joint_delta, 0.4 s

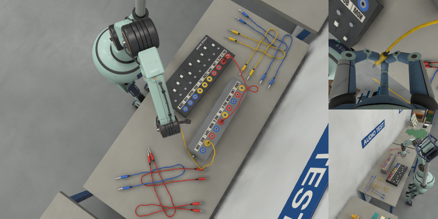R joints 34 21 107 10 59 41, 344 -216 975, -14 18 -97, 14 -97 -20, 8, tips 0 -17 131, 8 7 129, -5 7 131. Torso joints 277. Base. Camera 433 -377 2143, -11 17 -98, 84 54 0

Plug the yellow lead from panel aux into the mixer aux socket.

R529458568764553127492t500514491i488490488m510484487 B500500500
